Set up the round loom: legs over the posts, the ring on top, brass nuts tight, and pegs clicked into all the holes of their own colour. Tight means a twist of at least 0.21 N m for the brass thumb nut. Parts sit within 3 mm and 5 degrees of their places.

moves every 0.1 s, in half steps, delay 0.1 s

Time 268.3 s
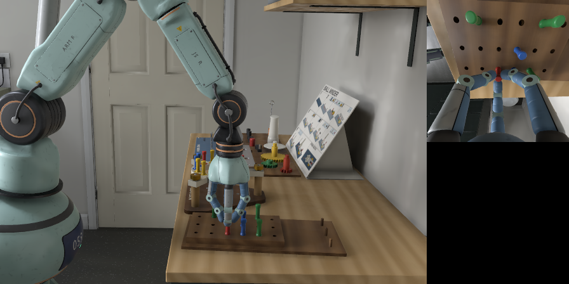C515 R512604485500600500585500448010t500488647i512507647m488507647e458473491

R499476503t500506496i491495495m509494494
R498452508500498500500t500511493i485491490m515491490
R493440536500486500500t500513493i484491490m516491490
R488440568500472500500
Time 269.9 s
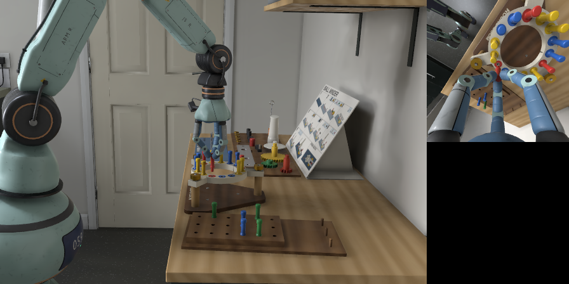C515 R502582540500600499598500519007t500490646i511506646m490506646e442464507

R499502498
hold
hold
hold
hold
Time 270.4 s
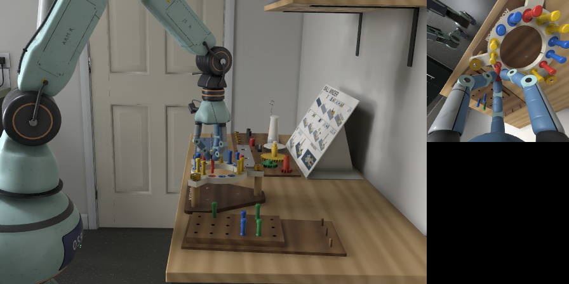C515 R502582540500600500598500519007t500490646i511506646m490506646e443465508

R499506498502500499500
R499514498503500498500
R500518500
R498520501
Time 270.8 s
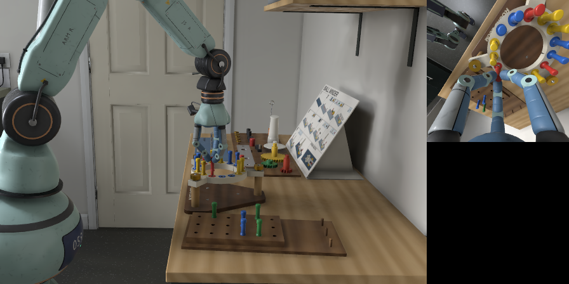C515 R502584539501600501598499519007t500490646i511506646m490506646e443465508

R500522500
R500526500
R500528500
R498530501
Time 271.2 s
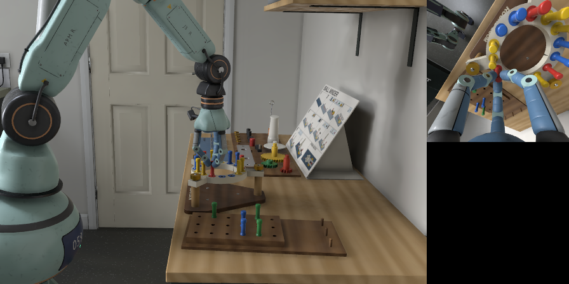C515 R502588540502600501598498519007t500490646i511506646m490506646e445466508

R500524500
R500520500
R500506500
R498494501
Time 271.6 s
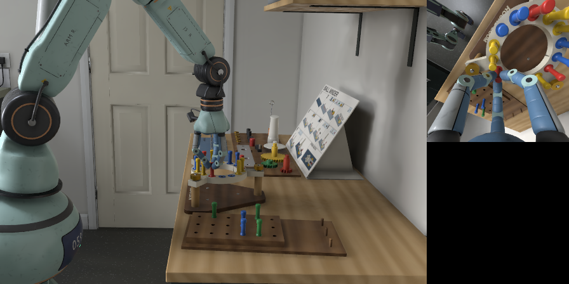C515 R502588539502600502598498519007t500490646i511506645m490505645e445466509

R498494501
R500496500
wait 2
Rt500506497i492495496m508496496
R500492500t500501500i499500500m501500500
R501472497t500498500i502501500m498501500
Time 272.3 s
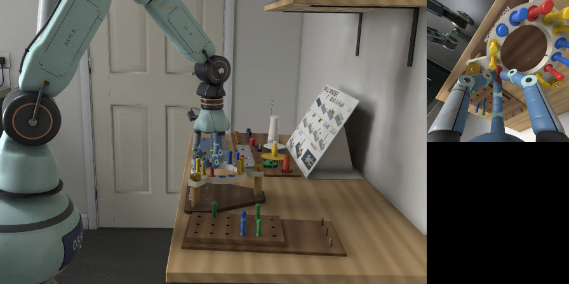C515 R502588539501600501598499519008t500489646i511506646m490505646e445466508

R506456487t500496500i503502500m497502500
R521474455t500491500i506504500m493504500
R536504421499498503500i506503500
R545524405i504502500
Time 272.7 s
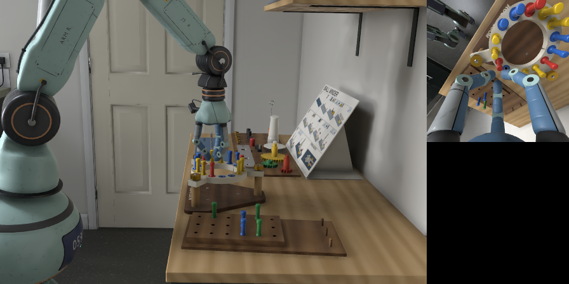C515 R504581535502600502598498519015t500485647i514508646m487507646e442464506

R544530404
R543532402m499501500
R544532404497498499500
R544534406
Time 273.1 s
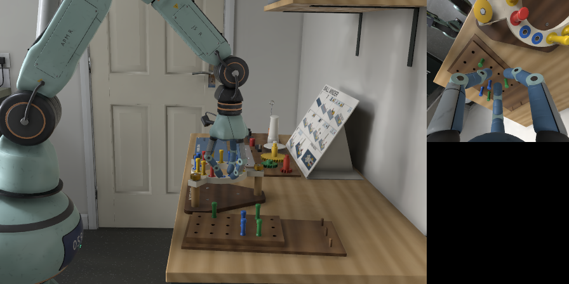C515 R514587514500600502598500520025t500480647i517510646m483510646e449467500

R540536416497500499500
R526542445
R510544479
R501528497
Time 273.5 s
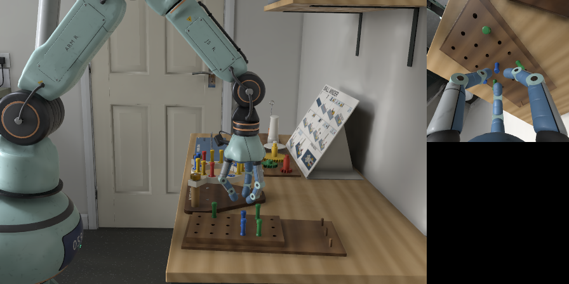C515 R521596496500600501598500521025t500480647i518510646m482510646e458473495

hold
hold
hold
hold
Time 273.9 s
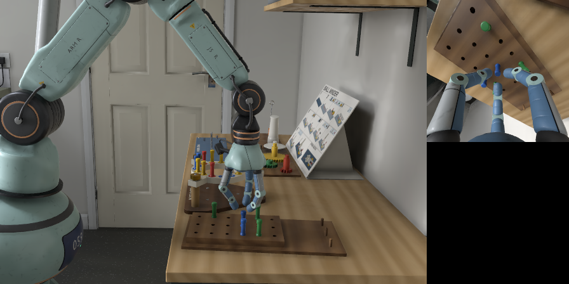C515 R522599496500600500598500521025t500480647i518510646m482510646e460475495

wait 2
R500510500t500505500i496498500m504498500
R502520499
R502522499t500505500i496498500m504498500
R500518500t500505500i496497500m504498500
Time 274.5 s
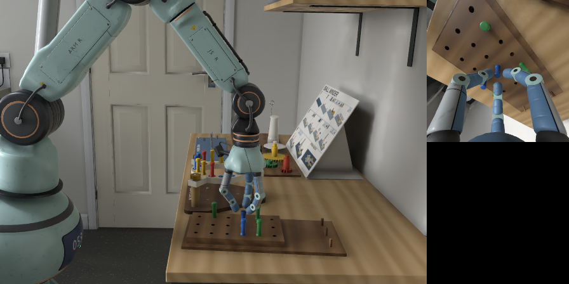C515 R522601496500600500598500521020t500483647i515509646m484509646e461476495

Rt500505500i496497500m504498500
Rt500505500i496497500m504498500
R500500500t500505500i496498500m504497500
R500498500t500503498i496498498m503498498
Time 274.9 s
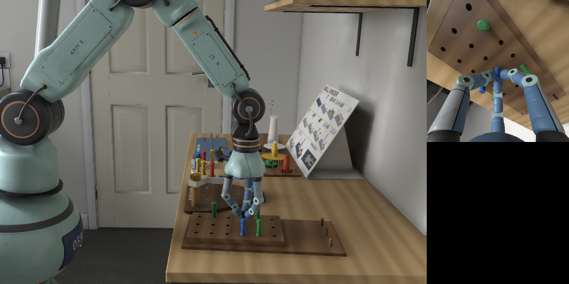C515 R522604496500600500598500521011t500488647i512507647m488507647e462477495

R500478500t500508495i490495494m509494494
R498456508500498500500t500512493i485491490m515491490
R493446540500494500500t500513493i484491490m516491490
R489448574500492500500i485491490
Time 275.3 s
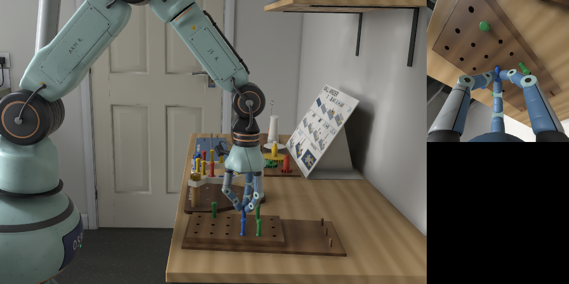C515 R522599497500600500598500521008t500489646i510506646m489506646e460475495

R487454593500490500500
R486458598500488500500
R486460598501486502500
R487458600501486502500
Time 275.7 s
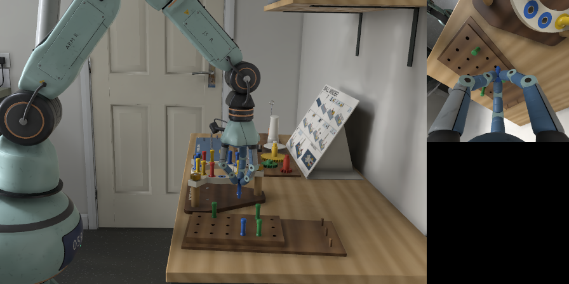C515 R519588515501600500596500528007t500490646i510506646m489507646e453470502

R489460599500488500500
R489466591500490500500
R490492564501492502500
R494516535
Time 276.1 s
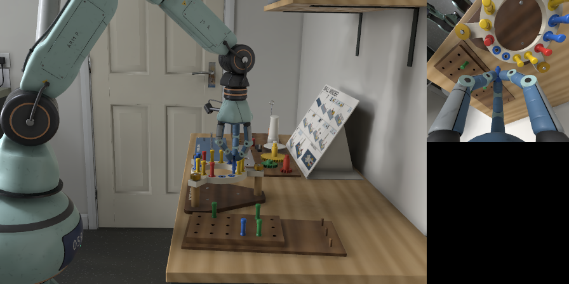C515 R517580534500600499593500536007t500490646i510506646m489507646e450469508

R499518513503498501500
hold
hold
R500500500
